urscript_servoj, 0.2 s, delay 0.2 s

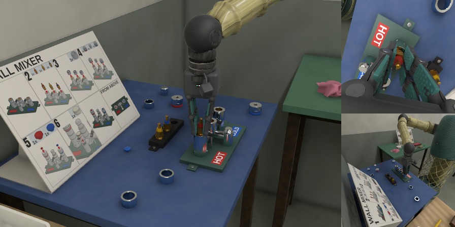R joints 103 7 68 85 106 71 -39, 748 171 948, -1 0 -100, 93 38 -1, 16. Torso joints 674. Camera 335 876 1390, 52 -73 -45, -82 -58 -1
servoj([1.7964, 0.1305, 1.1826, 1.4887, 1.8445, 1.2429, -0.6879])
rq_move(218)
set_torso([0.674])

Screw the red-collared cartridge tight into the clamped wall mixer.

servoj([1.8464, 0.1052, 1.1130, 1.4878, 1.9044, 1.1927, 0.1174])
rq_move(255)
